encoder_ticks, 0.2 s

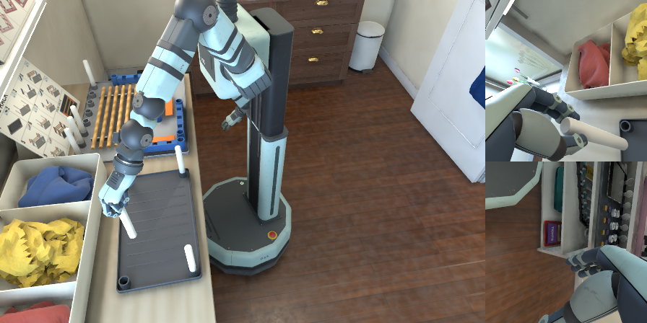R joints -10 3 4 29 36 63 6, -97 -346 558, -15 -52 -84, 96 12 -25, 81, tips 13 -10 103, 18 89 104, 3 90 105, -11 90 102. L joints 153 8 -24 109 -1 -6 6, 515 412 1132, 0 1 -100, -87 -49 -1, 14, tips 13 -24 104, 20 -51 106, 6 -50 105, -9 -36 47. Torso joints 824. Base. Camera 451 1001 1854, -28 -62 -74, -91 41 0
1939,2085,2088,2375,2453,2767,2114,81,13,-10,103,18,89,104,3,90,105,-11,90,102,3784,2139,1772,3283,2040,1979,2117,14,13,-24,104,20,-51,106,6,-50,105,-9,-36,47,824,0,0,2048

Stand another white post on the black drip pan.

1940,2085,2089,2379,2455,2768,2115,81,13,-10,103,18,89,104,3,90,105,-11,90,102,3753,2153,1775,3263,2039,1992,2117,0,13,-32,103,19,-45,104,5,-47,104,-8,-35,48,824,0,0,2048
